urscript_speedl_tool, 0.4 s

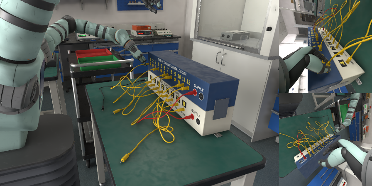R 53 6 694, 56 80 -21, -31 43 85, 9, tips 13 24 104, 13 54 105, 5 37 63. L 27 301 1118, 57 79 23, -44 5 90, 2, tips 8 -27 105, 14 -47 106, 5 -38 53. Base. Camera 458, 0 39 92, 100 1 0

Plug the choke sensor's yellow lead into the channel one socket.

speedl(in_tool([0.000, 0.000, 0.000, 0.00, 0.00, 0.00]), a=5) # right
rq_move(227) # right
set_thumb([0.000, 0.000, 0.000]) # right
set_index([0.000, 0.000, 0.000]) # right
set_middle([0.000, 0.000, 0.000]) # right
speedl(in_tool([0.000, 0.000, 0.000, 0.00, 0.00, 0.00]), a=5) # left
rq_move(255) # left
set_thumb([-0.007, -0.011, -0.004]) # left
set_index([0.002, 0.012, -0.004]) # left
set_middle([0.000, 0.000, 0.000]) # left
set_base([0.000, 0.000, 0.000])
